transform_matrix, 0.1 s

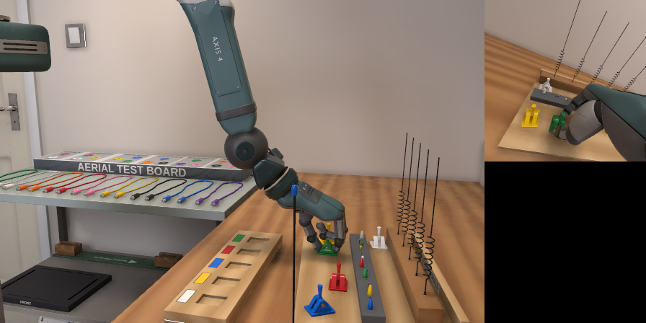R 290 -566 27, 34 -6 -94, -7 -100 4, 9, tips 15 29 124, 16 62 126, 7 44 70. Base. Camera -522 -756 342, 90 40 -19, 40 -92 -1
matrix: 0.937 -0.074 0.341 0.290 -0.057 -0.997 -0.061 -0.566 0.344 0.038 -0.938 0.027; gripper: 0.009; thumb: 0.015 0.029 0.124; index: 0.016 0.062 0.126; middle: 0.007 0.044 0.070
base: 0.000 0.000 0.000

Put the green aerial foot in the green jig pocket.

matrix: 0.872 -0.199 0.447 0.289 -0.163 -0.980 -0.118 -0.562 0.462 0.030 -0.887 0.025; gripper: 0.000; thumb: 0.016 0.032 0.123; index: 0.016 0.058 0.125; middle: 0.006 0.044 0.071
